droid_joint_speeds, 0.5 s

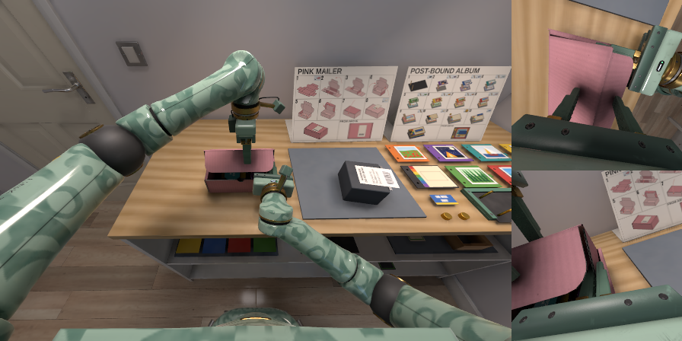R joints 26 12 -54 110 -22 -81 91, 536 -52 941, 98 -3 -20, -4 -100 -7, 2. L joints 86 7 -68 71 126 -136 22, 530 23 1006, -6 0 -100, -100 0 6, 60. Torso joints 321. Base. Head 0 49. Camera 151 0 1354, 66 0 -75, 0 -100 0

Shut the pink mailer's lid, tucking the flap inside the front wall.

[0.00, 0.00, 0.00, 0.00, 0.00, 0.00, 0.00, 1.00, -0.13, 0.08, 0.06, 0.34, -0.42, 0.09, 0.06, 0.46, -0.001, 0.000, 0.000, 0.000, 0.00, 0.00]
